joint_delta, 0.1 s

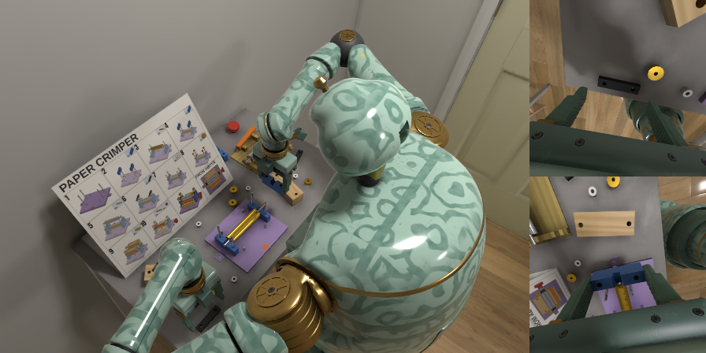R joints 110 33 -106 128 118 -92 33, 364 -108 129, 0 -1 -100, -100 3 0, 72. L joints 68 66 -80 138 114 -110 -74, 287 254 56, -20 1 -98, -1 -100 -1, 87. Torso joints 285. Base. Camera -37 448 996, 39 -50 -78, -78 -62 1

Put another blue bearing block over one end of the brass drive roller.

R512429519446534500505489 L500500500500500501500500 B500500500
